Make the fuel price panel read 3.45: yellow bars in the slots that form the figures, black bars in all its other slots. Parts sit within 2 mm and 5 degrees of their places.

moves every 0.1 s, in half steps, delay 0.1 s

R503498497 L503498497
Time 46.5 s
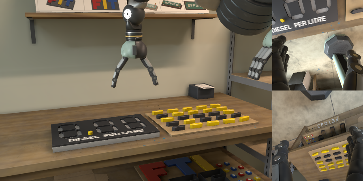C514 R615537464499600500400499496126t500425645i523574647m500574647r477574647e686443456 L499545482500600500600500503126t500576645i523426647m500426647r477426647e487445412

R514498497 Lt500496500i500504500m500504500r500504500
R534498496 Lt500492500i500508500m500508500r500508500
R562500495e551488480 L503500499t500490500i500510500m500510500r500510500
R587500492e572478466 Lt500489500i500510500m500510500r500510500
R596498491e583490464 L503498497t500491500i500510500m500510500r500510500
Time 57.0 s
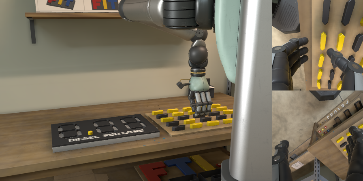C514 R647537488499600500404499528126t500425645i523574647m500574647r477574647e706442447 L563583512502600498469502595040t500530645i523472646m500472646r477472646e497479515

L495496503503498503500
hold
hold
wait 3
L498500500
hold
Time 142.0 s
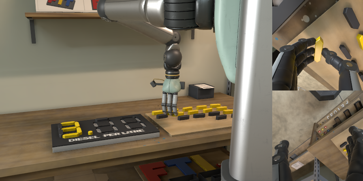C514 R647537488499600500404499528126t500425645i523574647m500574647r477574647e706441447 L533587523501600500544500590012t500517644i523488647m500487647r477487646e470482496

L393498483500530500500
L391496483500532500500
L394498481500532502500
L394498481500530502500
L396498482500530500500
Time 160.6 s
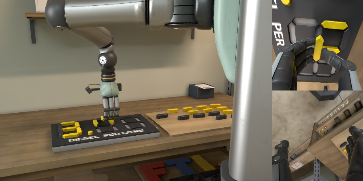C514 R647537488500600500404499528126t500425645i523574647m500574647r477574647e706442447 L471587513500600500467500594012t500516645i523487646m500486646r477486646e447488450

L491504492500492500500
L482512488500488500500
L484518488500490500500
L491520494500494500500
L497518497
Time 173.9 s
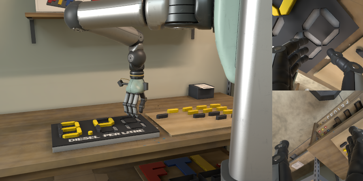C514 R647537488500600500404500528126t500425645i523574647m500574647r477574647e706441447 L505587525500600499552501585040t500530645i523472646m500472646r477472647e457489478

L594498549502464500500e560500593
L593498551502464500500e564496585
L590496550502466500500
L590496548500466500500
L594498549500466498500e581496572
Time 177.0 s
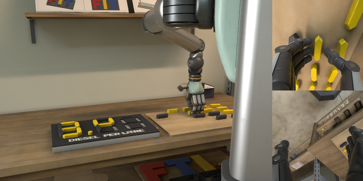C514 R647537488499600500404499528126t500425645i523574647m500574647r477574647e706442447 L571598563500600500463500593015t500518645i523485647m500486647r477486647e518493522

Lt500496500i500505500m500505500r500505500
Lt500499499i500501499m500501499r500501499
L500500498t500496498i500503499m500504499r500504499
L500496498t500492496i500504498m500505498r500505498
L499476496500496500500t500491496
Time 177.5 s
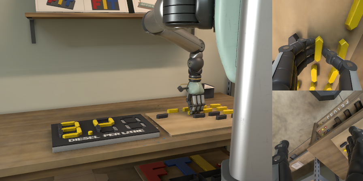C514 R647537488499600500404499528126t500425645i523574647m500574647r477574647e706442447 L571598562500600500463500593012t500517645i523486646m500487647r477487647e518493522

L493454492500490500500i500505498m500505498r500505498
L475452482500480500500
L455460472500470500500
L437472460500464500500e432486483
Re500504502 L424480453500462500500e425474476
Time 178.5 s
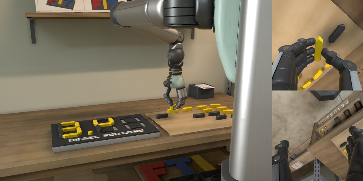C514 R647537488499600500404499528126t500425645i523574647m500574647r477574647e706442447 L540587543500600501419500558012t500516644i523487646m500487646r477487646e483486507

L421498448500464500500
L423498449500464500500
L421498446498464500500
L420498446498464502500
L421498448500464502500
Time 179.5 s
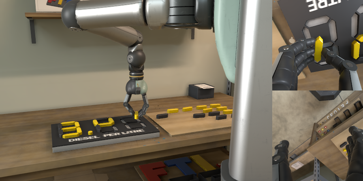C514 R646537488500600500404499528126t500425645i523574647m500574647r477574647e706442447 L496587516500600500400500493012t500516644i523487646m500487646r477487646e451489466

L423498449500464500500
L437498458500466500500e483504427
L459498471500470500500e492508453
L483498486500484502500
L495498495
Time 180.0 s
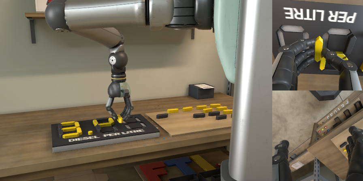C514 R646536487500600500404499528126t500425645i523574647m500574647r477574647e706442447 L482587507500600500406500467012t500516644i523487646m500487646r477487646e447490449

hold
L502498498500500500500
L499498496
L489506494
L481514492500502500500
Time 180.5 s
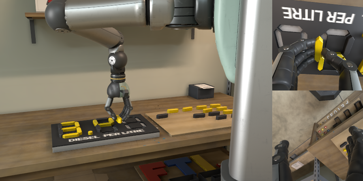C514 R647537488500600500404499528126t500425645i523574647m500574647r477574647e706442447 L481588507500600500406500467012t500516644i523487646m500487646r477487646e447490449

L483520492
L491520496
L497518497
L500514498502500500500
L503510497
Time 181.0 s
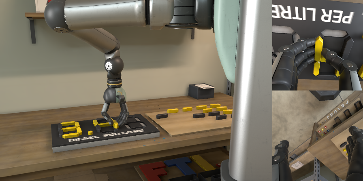C514 R647537488500600500404500528126t500425645i523574647m500574647r477574647e706442447 L478593506500600500405499467012t500516644i523487646m500487646r477487646e447489449

L503508497
L501504496
L501502496
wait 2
Lt500496499i500502499m500503499r500502499
Lt500499500i500501500m500501500r500501500
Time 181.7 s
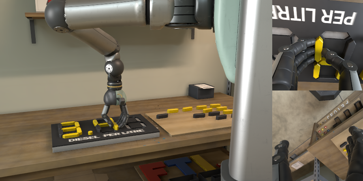C514 R647537488500600500404499528126t500425645i523574647m500574647r477574647e706442447 L478595506500600500405500467012t500517644i523487646m500487646r477488646e447489449

Lt500501500i500499500m500499500r500499500
Li500499500
Lt500501500i500498500m500498500r500498500
Li500498500m500498500r500498500
Lt500505500i500494500m500493500r500493500
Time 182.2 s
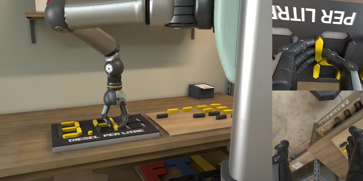C514 R647537488500600500404500528126t500425645i523574647m500574647r477574647e706442447 L478595506500600500405500467015t500519645i523485646m500486646r477487646e447489449

L502496500t500511500i500489500m500487500r500486500
L502478500500504500500t500516500i500488500m500482500r500482500
L506458501500510500500t500510500m500489500r500489500
L515462507500520500500t500504500m500496500r500496500
L525476518500530500500t500499500r500501500
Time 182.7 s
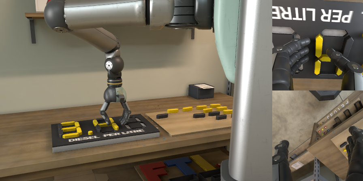C514 R646537488500600500404500528126t500425645i523574647m500574647r477574647e706442447 L479589507500600500404500473043t500531645i523473646m500470646r477470646e447489448

L537486528500536500500m500502500
L545492536500538500500
L549494537500538500500
L550496535500536500500
L550498535500536500500
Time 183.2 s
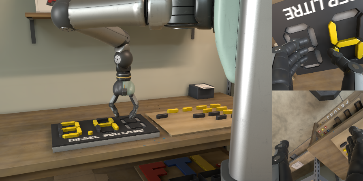C514 R647537488500600500404500528126t500425645i523574647m500574647r477574647e706442447 L490587516500600500400500506040t500530645i523472646m500472646r477472646e450489463

L547498537500536500500
L547498537500536500500
L547498537500536500500
L549498537500538500500
L550498535500536500500
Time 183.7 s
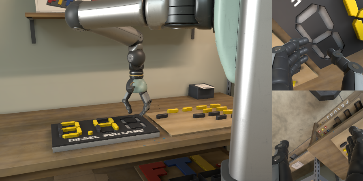C514 R647537488500600500404500528126t500425645i523574647m500574647r477574647e706442447 L504587527500600500410500543040t500530645i523472646m500472646r477472646e457489479

L550498535500536500500e535492559
L548498535500536500500
L549496539502538500500
L549498537500538500500
L550498535500536498500
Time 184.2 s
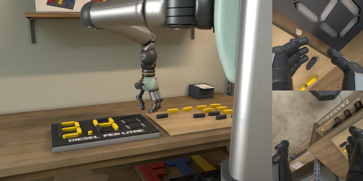C514 R647537488500600500404500528126t500425645i523574647m500574647r477574647e706442447 L517587538500600499430500571040t500530645i523472646m500472646r477472646e467488493

L550498535500536498500
L547504537500536500500
L546512534500536500500
L539520527502534500500
L525520518502528500500
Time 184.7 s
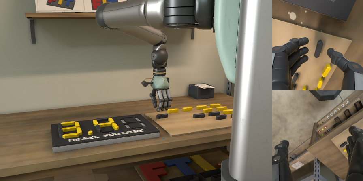C514 R647537488500600500404500528126t500425645i523574647m500574647r477574647e706442447 L529589547500600499455501589040t500530645i523472646m500472646r477472646e479488504

L513512507500516500500
L504504501
hold
hold
L501514496t500499500i500501500m500501500r500501500
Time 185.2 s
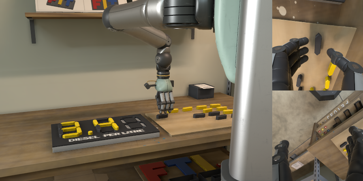C514 R647537488500600500404500528126t500425645i523574647m500574647r477574647e706442447 L531592549500600499464501593040t500530645i523472646m500472646r477472646e481489506

L501530496502498498500t500495500i500504500m500505500r500504500
L501532496t500492500i500508500m500508500r500508500
L500522498t500489500i500511500m500510500r500511500
L500510498t500488500i500511500m500511500r500511500
L501502496t500489500i500511500m500511500r500511500
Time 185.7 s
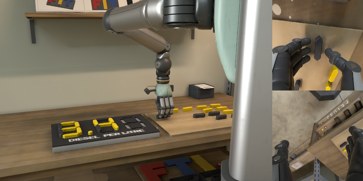C514 R647537488500600500404499528126t500425645i523574647m500574647r477574647e706442447 L531598549500600500464500593021t500520645i523482646m500482646r477482646e481492506

Lt500497499i500501500m500501500r500501500e503494503
Lt500500501i500500501m500500501r500500501
Lt500497499i500501500m500501500r500501500
L500494498t500493498i500504499m500504499r500504499
L499474496t500490496i500506498m500506498r500506498
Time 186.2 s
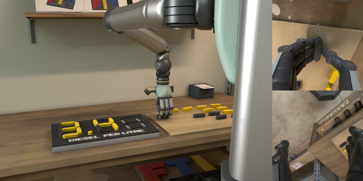C514 R647537488500600500404499528126t500425645i523574647m500574647r477574647e706442447 L531598549500600500464500593014t500517645i523485647m500485647r477485647e481491506

L495454493
L480450479t500491496m500506498r500506498
L463460461t500491497i500505498
L446472446
L436480435500502500500
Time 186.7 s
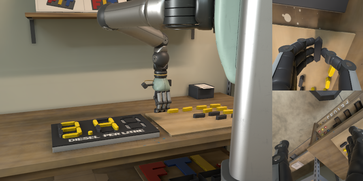C514 R647537488499600500404499528126t500425645i523574647m500574647r477574647e706442447 L523588541501600501463500593012t500515645i523486646m500486647r477486647e471488498

L431490430
L431496430
L433498430500502502500
L433498432
L433498430
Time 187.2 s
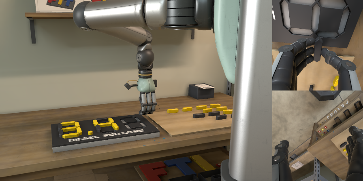C514 R646537488500600500404499528126t500425645i523574647m500574647r477574647e706442447 L506587525500600501465499594012t500515645i523486646m500486647r477486647e455489476

L432498428
L432498428
L431498430500502500500
L433498432
L437500433
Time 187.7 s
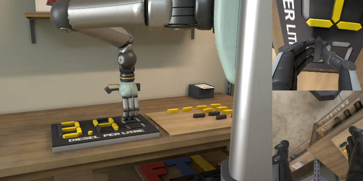C514 R646537487500600500404499528126t500425645i523574647m500574647r477574647e706442447 L487587506500600501466499594012t500515645i523486646m500486647r477486647e447489448

L448498446e492484431
L465498462498502500500e497482456
L484498480
hold
hold
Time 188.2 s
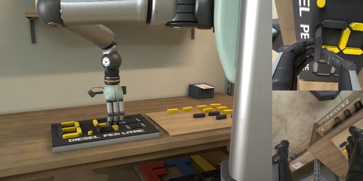C514 R647537488500600500404500528126t500425645i523574647m500574647r477574647e706442447 L477587496501600500467500594012t500515645i523486646m500486647r477486647e446486437

hold
hold
hold
hold
L502498498
hold
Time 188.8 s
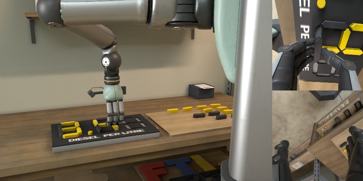C514 R647537488500600500404500528126t500425645i523574647m500574647r477574647e706442447 L477587496500600500467500594012t500515645i523486646m500486647r477486647e446486437

hold
hold
L490506492
L476514487502498500500
L478520487
L488520491
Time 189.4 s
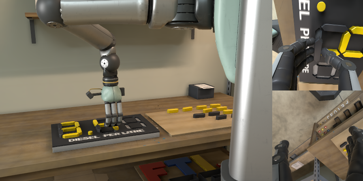C514 R647537488500600500404499528126t500425645i523574647m500574647r477574647e706442447 L473590495500600501466499594012t500515645i523486646m500486647r477486647e446486435

L497518495
L500514498
L502510498
L501508496
L499504496
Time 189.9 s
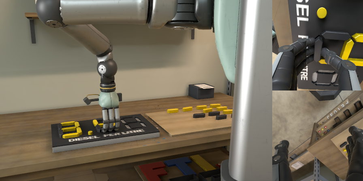C514 R647537488500600500404500528126t500425645i523574647m500574647r477574647e706442447 L473594494500600501466499594011t500515645i523486646m500486647r477486646e446486436

hold
L500500498
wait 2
Lt500495498i500502499m500503499r500503499
L502500498t500499500i500501500m500501500r500501500
Lt500501500i500499500m500499500r500499500
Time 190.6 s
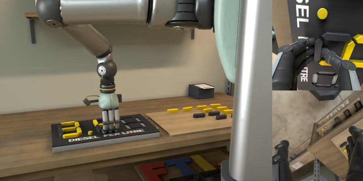C514 R647537488500600500404499528126t500425645i523574647m500574647r477574647e706442447 L473595494500600501466499594012t500516645i523486646m500486647r477486647e446486436

Lt500501500
Lt500501500i500499500m500498500r500498500
Lt500501500i500498500m500498500r500498500
Lt500506500i500494500m500494500r500494500
L502496498t500511500i500489500m500489500r500489500
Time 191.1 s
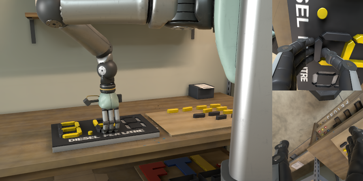C514 R647537488500600500404500528126t500425645i523574647m500574647r477574647e706442447 L473595494500600501466499594016t500517645i523484646m500484646r477484646e446486436

L504478499t500516500i500485500m500485500r500485500
L507460504t500511500i500490500m500490500r500490500
L522462519500502500500t500505500i500496500m500496500r500496500
L539476537
L558486555498502502500
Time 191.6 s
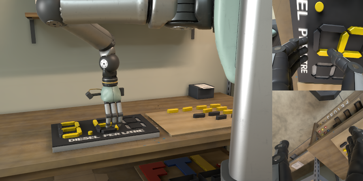C514 R647537487500600500404499528126t500425645i523574647m500574647r477574647e706442447 L479587500500600501467499594041t500530645i523472647m500471647r477471647e446486440

L569492570498502502500
L572496573500504500500
L576496574
L575496569500502500500
L575498571500502500500
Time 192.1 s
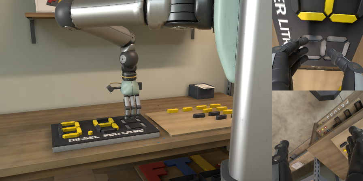C514 R647537488500600500404500528126t500425645i523574647m500574647r477574647e706442447 L497587519500600500469500595041t500530645i523472647m500472647r477471647e452489468

L576498574500504500500
L574498573e553500595
L575498571502502500500
L572496573502502500500
L573498571500502500500
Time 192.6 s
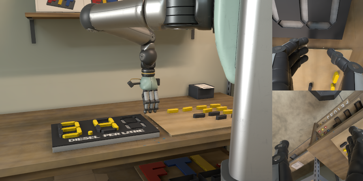C514 R647537488500600500404500528126t500425645i523574647m500574647r477574647e706442447 L517587539500600500471500596041t500530645i523472647m500472647r477471647e467490493

L575498571502502500500
L575498571502504500500
L575500571e589492570
L575504571500502500500e597488564
L571510570502502500500e597502555
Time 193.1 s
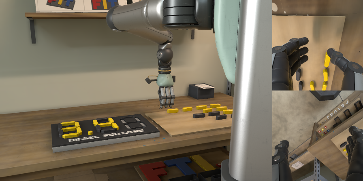C514 R647537488500600500404500528126t500425645i523574647m500574647r477574647e706442447 L537587560500600499474501596041t500530645i523472647m500472647r477472647e490489512

L556520553502502500500e581512540
L538522535502502500500
L519512516
hold
hold
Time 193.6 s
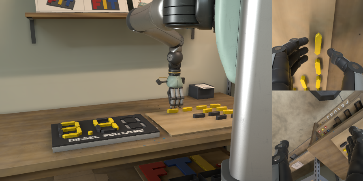C514 R647537488500600500404499528126t500425645i523574647m500574647r477574647e706442447 L546592569499600500475500597041t500530645i523472647m500472647r477472647e503491518

hold
L500514498t500498500i500502500m500502500r500502500
L500530498500498498500t500495500i500505500m500505500r500505500
L498532498t500491500i500508500m500508500r500508500
L498522498t500489500i500511500m500511500r500511500
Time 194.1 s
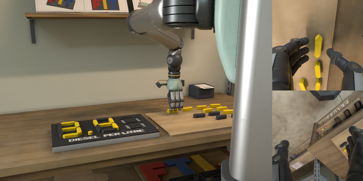C514 R647537488499600500404499528126t500425645i523574647m500574647r477574647e706442447 L546597569500600500474500597033t500527645i523476647m500476647r477475647e503494518

L500510498t500488500i500512500m500512500r500512500
Lt500493500i500505500m500505500r500505500
Lt500496498i500502499m500502499r500502499
Lt500499500i500501500m500501500r500501500
Li500505500m500505500r500505500
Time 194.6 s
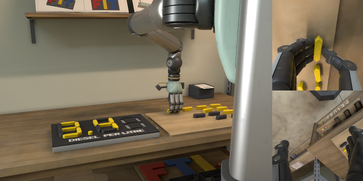C514 R647537488500600500404499528126t500425645i523574647m500574647r477574647e706442447 L546598569500600500474500597015t500517644i523485646m500484646r477484646e504495518

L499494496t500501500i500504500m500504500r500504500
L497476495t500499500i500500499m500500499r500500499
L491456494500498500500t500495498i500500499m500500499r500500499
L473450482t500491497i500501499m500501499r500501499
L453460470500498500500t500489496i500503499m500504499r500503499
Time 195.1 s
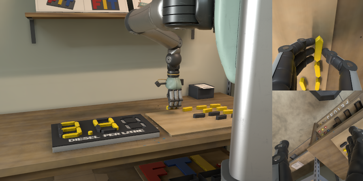C514 R647537488499600500404499528126t500425645i523574647m500574647r477574647e706442447 L544591567500600500473500596013t500516644i523486646m500486646r477486646e499491516

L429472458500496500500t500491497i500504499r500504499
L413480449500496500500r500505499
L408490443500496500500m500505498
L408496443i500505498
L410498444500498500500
